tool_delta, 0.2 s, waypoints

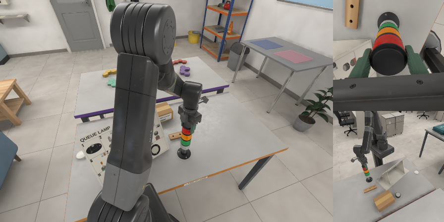R 107 594 513, 0 100 0, 61 0 -79, 55. Base. Head -31 43. Camera 835, 0 68 73, 100 0 0

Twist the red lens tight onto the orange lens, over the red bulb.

R500500501500500502519 B500500500
